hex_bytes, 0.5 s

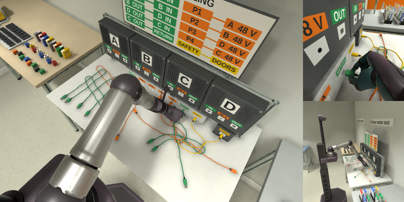R 197 909 539, 41 80 44, 79 -7 -61, 1, tips 14 38 123, 15 64 125, 6 45 63, -10 43 56, -22 42 51. Base. Camera 1760, 2 83 56, 100 -3 0

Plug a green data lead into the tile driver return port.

8497EA837800800800FFF8118457E38097BE7D7800800800800800800800800800800800800
